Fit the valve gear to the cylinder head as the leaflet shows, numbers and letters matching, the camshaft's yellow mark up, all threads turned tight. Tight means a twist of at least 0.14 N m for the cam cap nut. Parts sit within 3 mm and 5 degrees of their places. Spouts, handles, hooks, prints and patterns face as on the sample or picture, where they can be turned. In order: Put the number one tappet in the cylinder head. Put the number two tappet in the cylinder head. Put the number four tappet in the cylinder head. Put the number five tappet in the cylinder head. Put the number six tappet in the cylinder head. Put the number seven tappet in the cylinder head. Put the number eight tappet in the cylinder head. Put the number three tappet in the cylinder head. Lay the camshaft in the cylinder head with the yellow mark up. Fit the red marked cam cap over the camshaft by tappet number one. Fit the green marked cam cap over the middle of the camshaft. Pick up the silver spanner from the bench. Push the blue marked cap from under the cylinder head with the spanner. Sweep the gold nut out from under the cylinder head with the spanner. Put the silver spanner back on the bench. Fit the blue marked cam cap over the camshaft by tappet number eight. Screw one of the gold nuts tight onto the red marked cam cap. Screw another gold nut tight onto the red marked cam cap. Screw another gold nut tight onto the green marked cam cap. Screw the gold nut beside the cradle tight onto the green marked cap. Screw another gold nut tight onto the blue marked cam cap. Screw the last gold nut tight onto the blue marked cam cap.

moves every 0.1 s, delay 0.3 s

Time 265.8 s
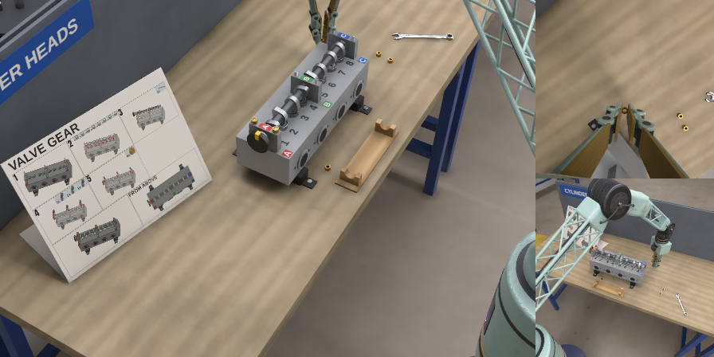C547 R532827689499600502595500531011e583678600

R498471482499481500500
R498474482499481500500
R499477482499481499500
R498479482498481499500
R498486481498481499500
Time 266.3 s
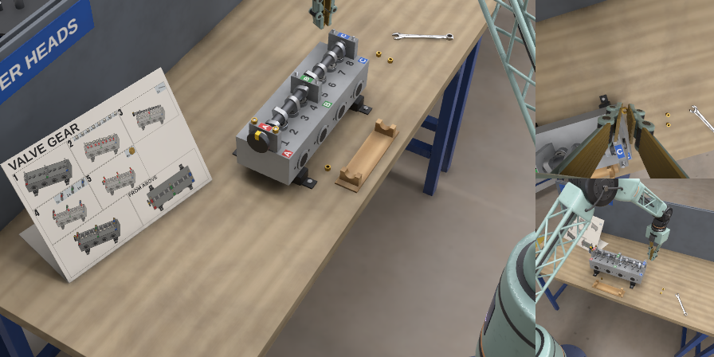C547 R531807679499600501578500563011e586666588

R498491482499481500500
R498495482499481500500
R498497482499481500500
R498498482499481500500
R499499482500482500500
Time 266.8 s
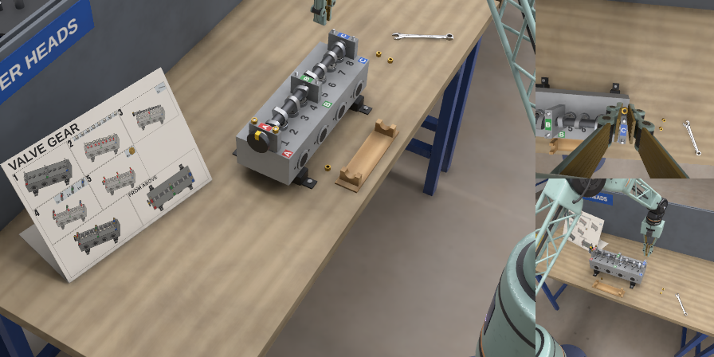C547 R531799669500600501550500587011e587659580

R498500482500482500500
R498499481499481500500
R498499481499481499500
R499499482499481499500
R498499482499481500500
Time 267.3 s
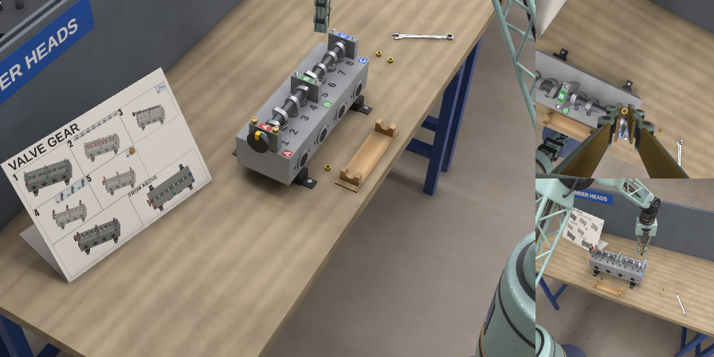C547 R529798660500600501516499599011e588654574

R498499482499481500500
R498499482500481500500
R498499482500481500500
R499498482499482500500
R499499482499482500500
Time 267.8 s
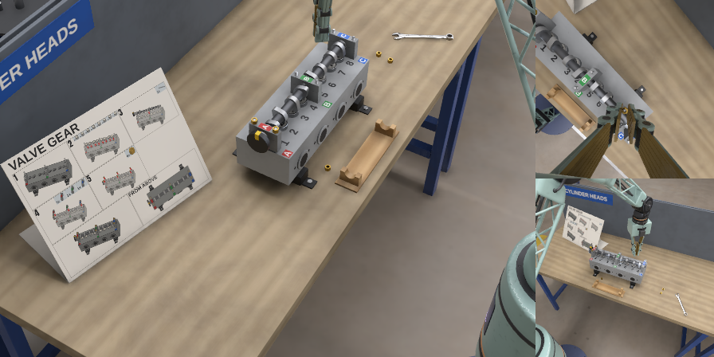C547 R528798649500600501479499598011e588650568

R498500482499481500500
R498499481499481500500
R498499482499481500500
R499499482499481500500
R498499482499481500500
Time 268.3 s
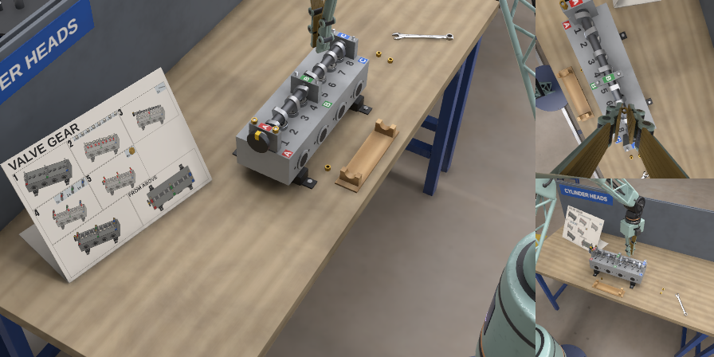C547 R527797639500600501445499584011e588646562

R498499481500482500500
R498499482500482500500
R499499482499481499500
R498500482499481499500
R498501483499482500500
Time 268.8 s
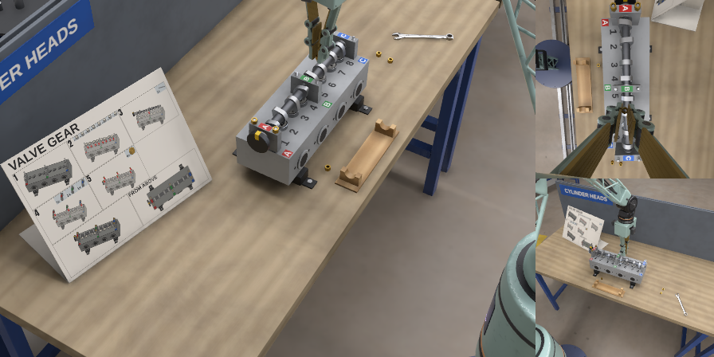C547 R527797630500600501421499562011e589643557

R499505486499485500500
R499509490499489500500
R499511494499494500500
R500509497
R500505499500499501500
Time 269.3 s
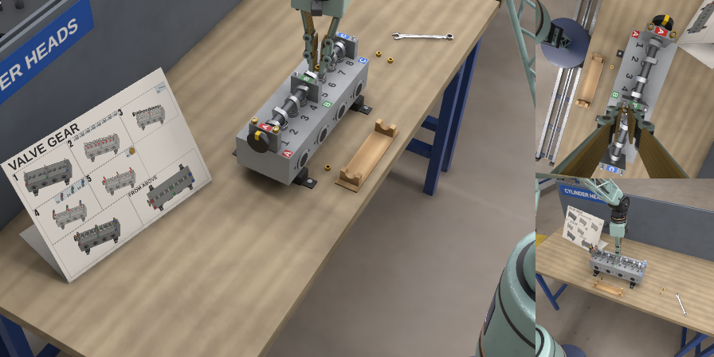C547 R526798621500600501405500530011e588641552

hold
R500500500500500500500
hold
hold
R500502499
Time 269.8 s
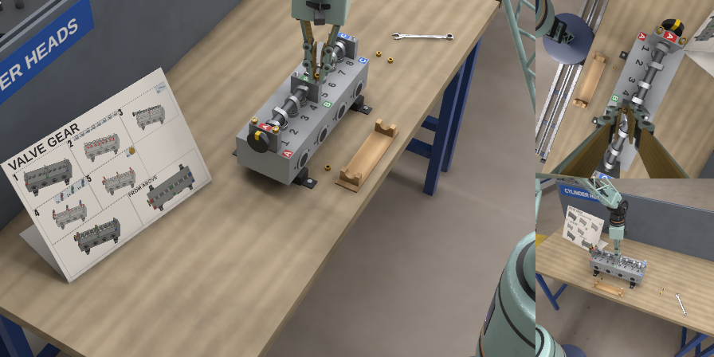C547 R526801619500600500403500526011e588642552

R500504499
R500505500
R500504500
R500504500
R500504500500503500500
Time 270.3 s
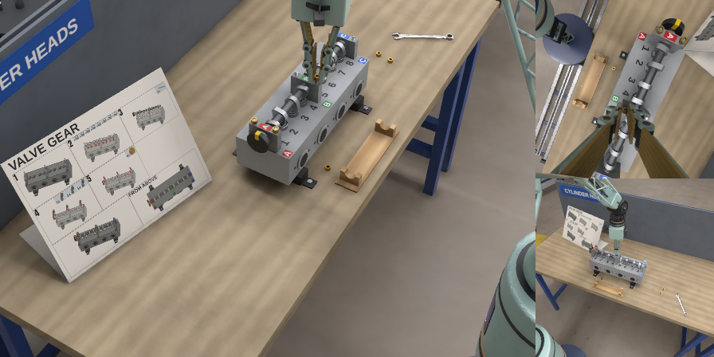C547 R526802619500600500403500526011e587642553

R500503500501517500500
R500503500501532500500
R500503500500538500500
R500503500500539500500
R500503500500540500500
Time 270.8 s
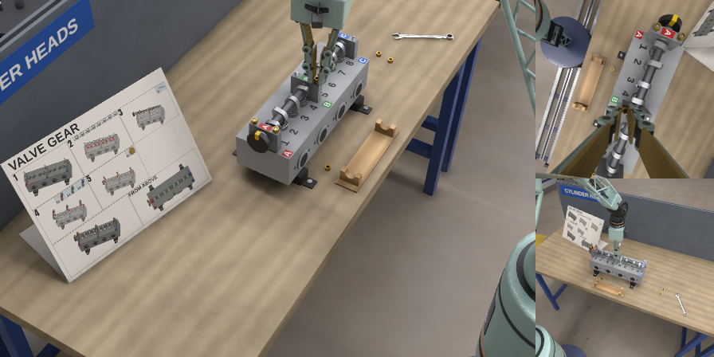C547 R526804619500600500409500542011e587643553

R500503500500540500500
R500503500500540500500
R500503500500540500500
R500503500500540500500
R500503500500540500500
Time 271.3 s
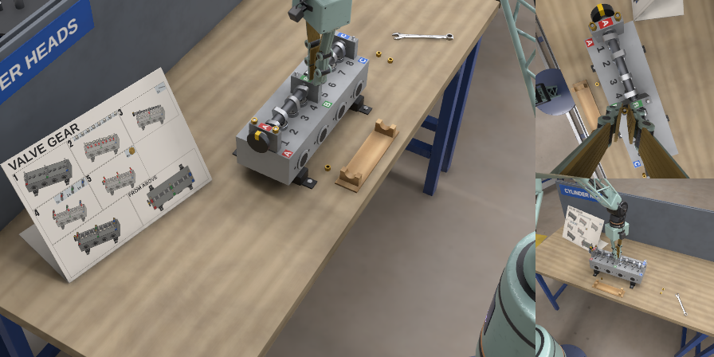C547 R526804619500600500462500593011e587643553

R500503500500540500500
R500503500500540500500
R500503500500540500500
R500503500500540500500
R500503500500540500500
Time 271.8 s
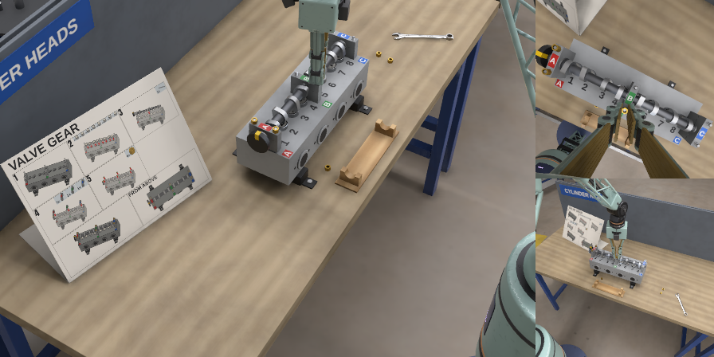C547 R526804619500600500529500596011e587643553

R500503500500540500500
R500503501500540500500
R500503500500540500500
R500503500500540500500
R500503500500540500500
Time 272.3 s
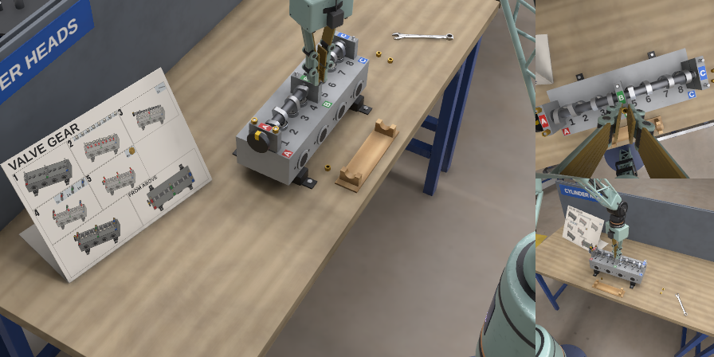C547 R526804619500600500587500550011e587643553

R500503500500540500500
R500503500500540500500
R500503500500540500500
R500503500500540500500
R500503500500540500500
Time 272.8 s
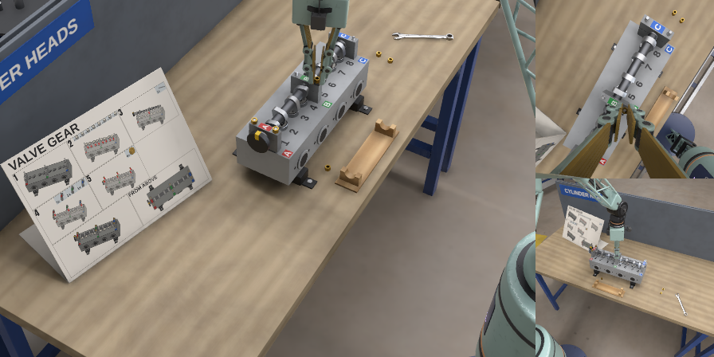C547 R526804619500600500595500470011e587643553

R500503500500539500500
R500503500500539500500
R500503500500540500500
R500503500500540500500
R500503500500540500500
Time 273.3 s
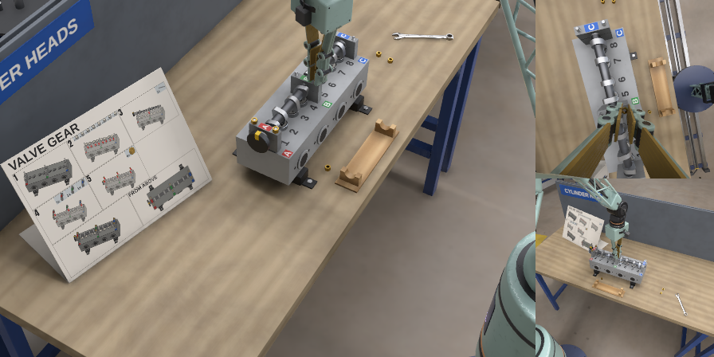C547 R526804619500600500549500413011e587643553

R500503500500540500500
R500503500500540500500
R500503500500540500500
R500503500500532500500
R500503500500517500500
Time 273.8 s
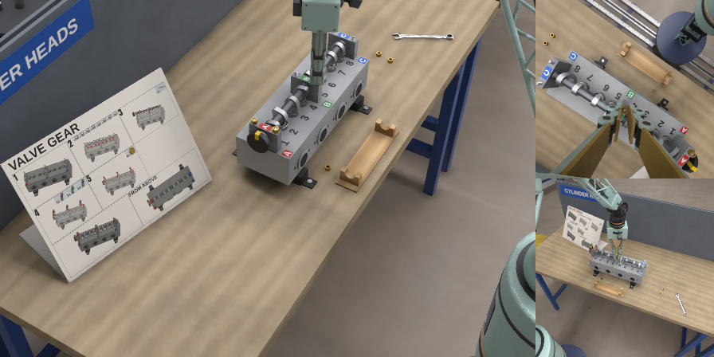C547 R526804619500600500476500403011e587643553

hold
hold
R500503500500497500510
R500503500500492500508
R500503500500479500500
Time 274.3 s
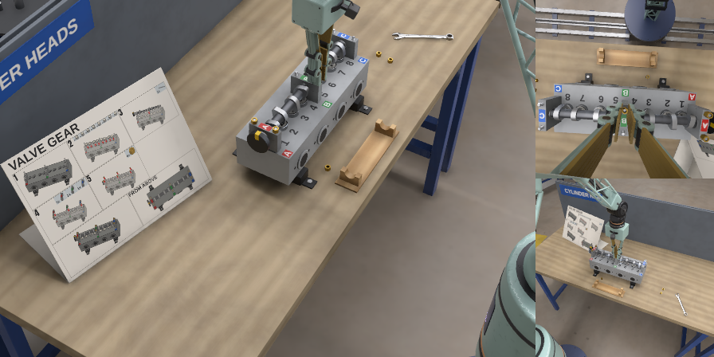C547 R526804619500600500443500418011e587643553

R500503500500466500500
R500500500500461500500
R500499500500461500500
R500500500500460500500
R500500500500460500500
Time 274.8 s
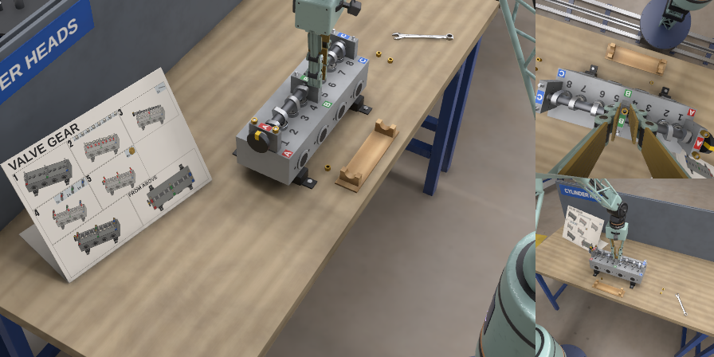C547 R526805619500600500477500403020e586643554

R500500500500460500500
R500500500500460500500
R500500500500460500500
R500500500500461500500
R500500500500460500500
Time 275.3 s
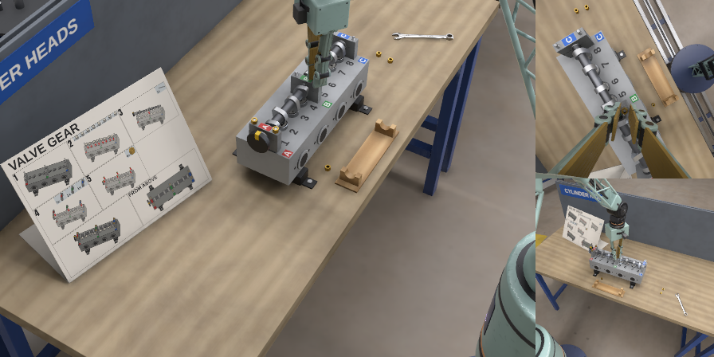C547 R526805619500600500551500414020e586643553

R500500500500460500500
R500500500500460500500
R500500500500460500500
R500500500500461500500
R500500500500461500500
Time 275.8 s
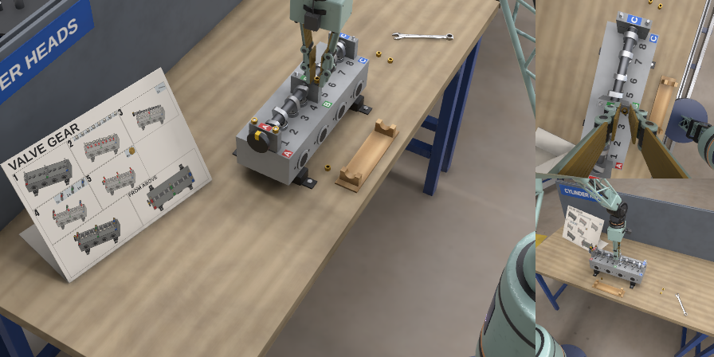C547 R526805619500600500596500473020e586643553

R500500500500460500500
R500500500500460500500
R500500500500460500500
R500500500500460500500
R500500500500460500500
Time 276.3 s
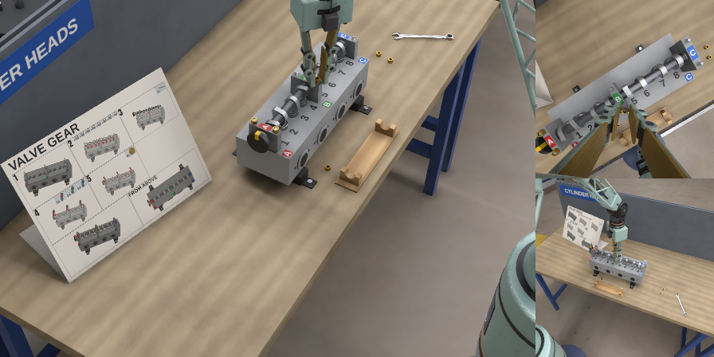C547 R526804619500600500588500547020e587643553

R500500501500461500500
R500500501500461500500
R500500500500460500500
R500500499500460500500
R500500500501460500500
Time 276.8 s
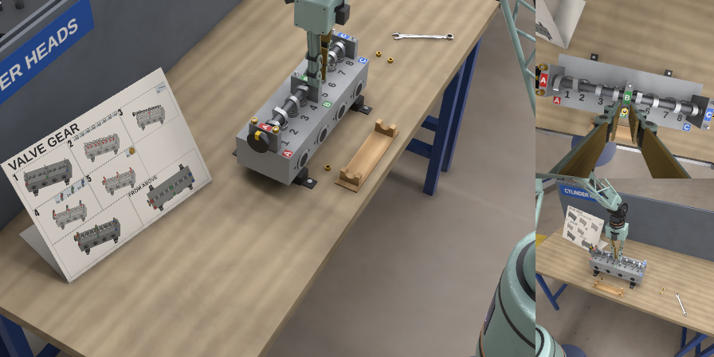C547 R526804619500600500532500595020e587643554

R500500500501460500500
R500499500500461500500
R500500500500461500500
R500500500500460500500
R500500500500460500500
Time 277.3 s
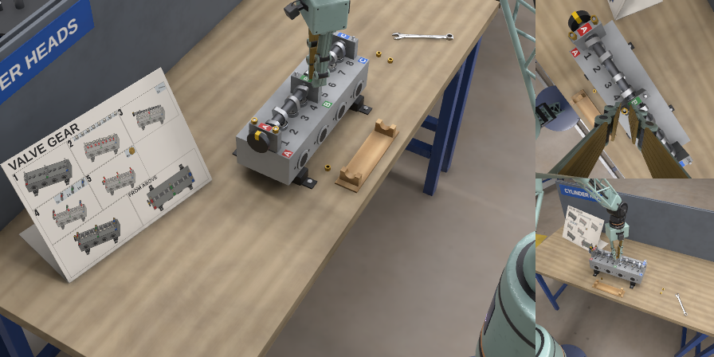C547 R526804619500600500457500590020e587643553

R500500500500460500500
R500500500500460500500
R500500500500467500480
R500500500500480500500
hold
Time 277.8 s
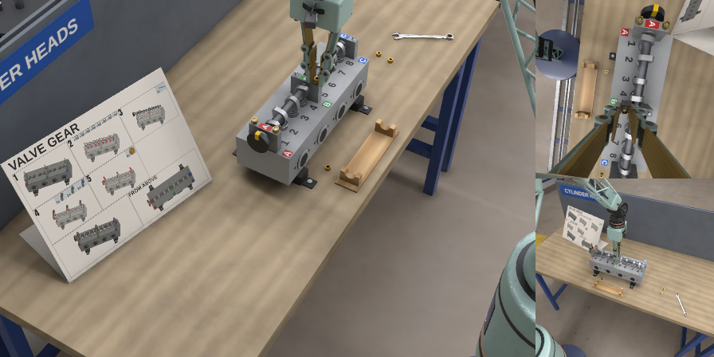C547 R526804619500600500406500535020e587643553

R500500500500502500500
R500500500500512500500
R500500500500527500500
R500500500500537500500
R500500500500540500500
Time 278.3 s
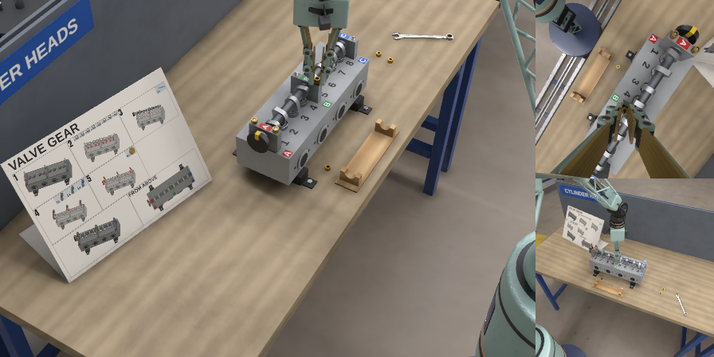C547 R526804619500600500401500514012e587643553

R500500500500540500500
R500500500500540500500
R500500500500540500500
R500500500500541500500
R500500500500541500500
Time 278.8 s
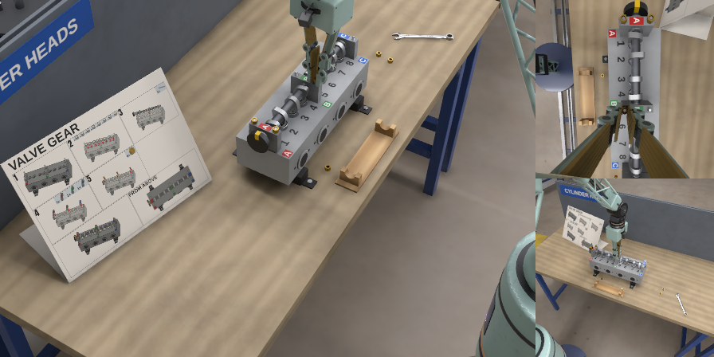C547 R526804619500600500433500575011e587643553

R500500500500540500500
R500500500500540500500
R500500500500540500500
R500500500500540500500
R500500500500540500500
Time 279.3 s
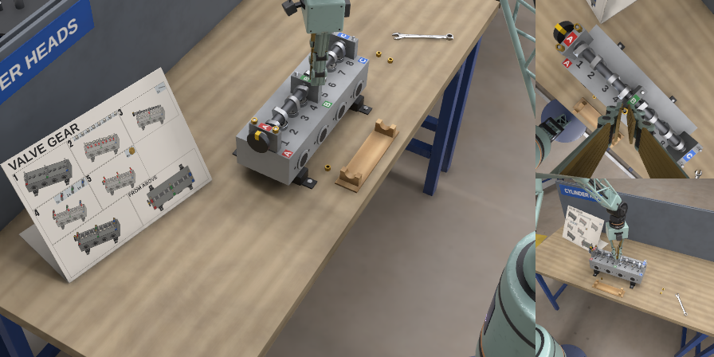C547 R526804619500600500505500600011e587643553

R500500500500540500500
R500500501500540500500
R500500501500540500500
R500500500500540500500
R500500500500540500500
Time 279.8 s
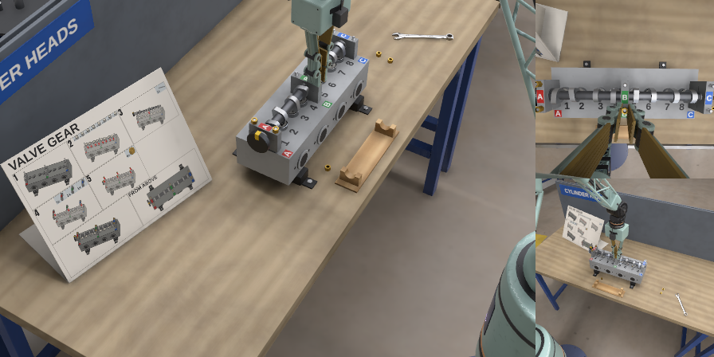C547 R526805619500600500573500568011e586643553

R500500500500540500500
R500500501500541500500
R500500501500541500500
R500500500500540501500
R500500500500540500500
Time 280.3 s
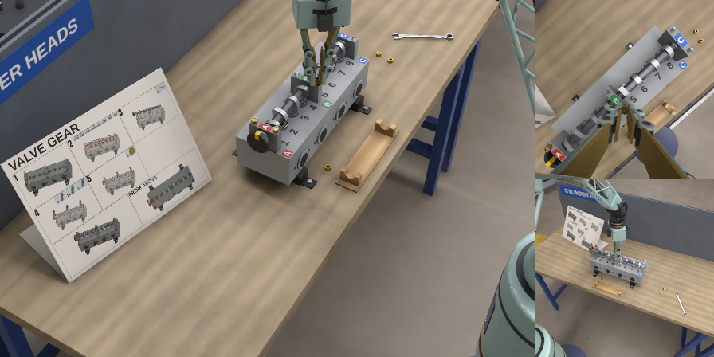C547 R526805619500600500600500498011e586643554

R500500500500540500500
R500500500500540500500
R500500500500540500500
R500500500500540500500
R500500500500540500500
